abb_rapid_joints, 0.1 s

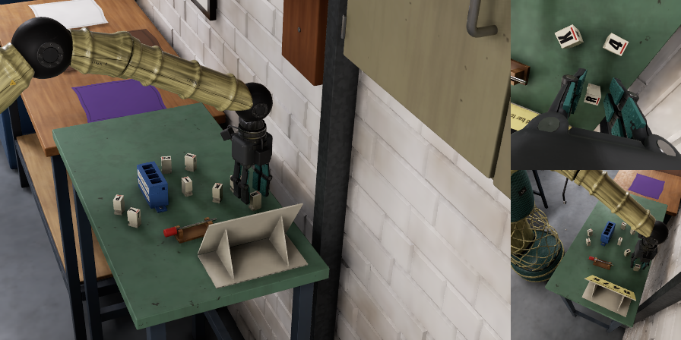R joints 124 -10 -4 64 10 -61 -103, 950 -124 43, 0 -1 -100, 97 25 0, 42. Torso joints 552. Camera 322 -1646 1166, 32 77 -54, 93 -38 2
MoveAbsJ [124.3,-9.9,-4.1,63.9,9.8,-60.8,-103.3], vmax, fine, tool0;
g_MoveTo 42.0;
Set_torso [551.7];

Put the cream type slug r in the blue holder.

g_MoveTo 2.0;
